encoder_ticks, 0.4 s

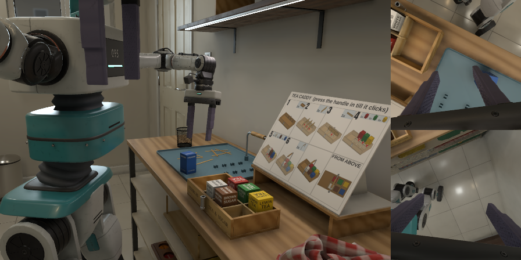R joints 165 74 -125 117 125 -115 45, 288 -359 417, 0 0 -100, 0 -100 0, 128. L joints 93 73 -95 124 98 -83 -66, 345 273 175, -7 -15 -99, -90 44 0, 68. Torso joints 398. Base. Camera 454 -798 432, -11 97 -21, 99 11 1
3922,2891,631,3377,3467,735,2557,128,3102,2882,964,3461,3160,1103,1301,68,398,0,0,2048

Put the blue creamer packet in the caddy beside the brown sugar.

3922,2891,630,3377,3466,736,2556,128,3037,3027,944,3433,3158,1102,935,68,398,0,0,2048
